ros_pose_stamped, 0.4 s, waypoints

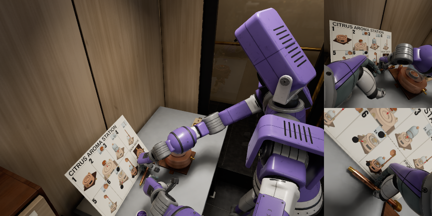R 552 87 885, 3 -21 -98, 100 10 1, 9, tips 15 35 124, 24 59 126, 7 60 124, -10 42 56. L 397 217 1014, -7 -71 -70, -100 9 0, 44, tips 15 -17 124, 24 -76 125, 6 -76 125, -10 -40 66. Base. Camera 139 681 1749, 37 -74 -55, -91 -41 -5
right_pose: {position: {x: 0.5516, y: 0.0865, z: 0.8847}, orientation: {x: 0.669, y: 0.736, z: -0.068, w: 0.080}}
right_gripper: {position: 0.0092}
right_thumb: {thumb_x: 0.0147, thumb_y: 0.0350, thumb_z: 0.1240}
right_index: {index_x: 0.0243, index_y: 0.0586, index_z: 0.1256}
right_middle: {middle_x: 0.0066, middle_y: 0.0597, middle_z: 0.1245}
right_ring: {ring_x: -0.0099, ring_y: 0.0421, ring_z: 0.0564}
left_pose: {position: {x: 0.3969, y: 0.2172, z: 1.0139}, orientation: {x: 0.621, y: -0.682, z: 0.258, w: 0.286}}
left_gripper: {position: 0.0444}
left_thumb: {thumb_x: 0.0154, thumb_y: -0.0169, thumb_z: 0.1239}
left_index: {index_x: 0.0237, index_y: -0.0762, index_z: 0.1249}
left_middle: {middle_x: 0.0059, middle_y: -0.0764, middle_z: 0.1247}
left_ring: {ring_x: -0.0101, ring_y: -0.0405, ring_z: 0.0660}
base: {forward: 0.0000, left: 0.0000, turn_left: 0.000}

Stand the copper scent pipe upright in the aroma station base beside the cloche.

right_pose: {position: {x: 0.5514, y: 0.0904, z: 0.9096}, orientation: {x: 0.669, y: 0.736, z: -0.068, w: 0.079}}
right_gripper: {position: 0.0000}
right_thumb: {thumb_x: 0.0175, thumb_y: 0.0547, thumb_z: 0.1171}
right_index: {index_x: 0.0217, index_y: 0.0467, index_z: 0.1219}
right_middle: {middle_x: 0.0055, middle_y: 0.0528, middle_z: 0.1216}
right_ring: {ring_x: -0.0099, ring_y: 0.0424, ring_z: 0.0560}
left_pose: {position: {x: 0.3967, y: 0.2172, z: 1.0132}, orientation: {x: 0.621, y: -0.682, z: 0.258, w: 0.286}}
left_gripper: {position: 0.0445}
left_thumb: {thumb_x: 0.0155, thumb_y: -0.0174, thumb_z: 0.1239}
left_index: {index_x: 0.0237, index_y: -0.0760, index_z: 0.1249}
left_middle: {middle_x: 0.0059, middle_y: -0.0758, middle_z: 0.1247}
left_ring: {ring_x: -0.0101, ring_y: -0.0407, ring_z: 0.0654}
base: {forward: 0.0001, left: 0.0000, turn_left: 0.000}
